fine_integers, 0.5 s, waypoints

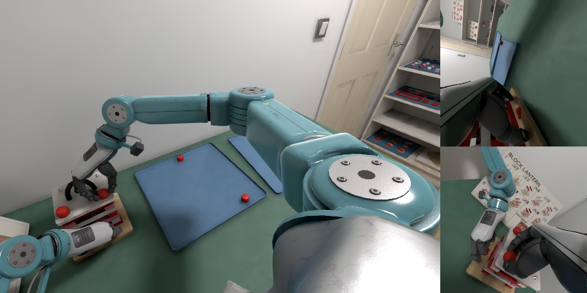R 557 -228 144, -1 -1 -100, 50 86 -1, 18, tips 15 31 124, 24 64 125, 6 65 124. L 540 -167 23, 46 -22 -86, 40 92 -2, 46, tips 10 -5 123, 13 -89 125, 6 -43 73. Base. Head -59 37. Camera 118 -74 559, 41 -68 -60, -86 -52 0
55709,-22786,14388,-8176,-30302,187,1825,1496,3131,12376,2361,6414,12467,637,6498,12446,53996,-16714,2326,5274,25609,-1696,4592,1019,-502,12350,1278,-8857,12540,637,-4332,7289,0,0,0,-10283,6489

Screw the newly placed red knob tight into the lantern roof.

55764,-22639,14279,-20224,-23965,63,273,1630,4186,12072,2288,6007,12365,639,5887,12236,53907,-16449,1334,5335,25738,-1537,4543,1554,-516,12400,1545,-8748,12558,640,-4337,7237,-8,-14,1,-10255,6486
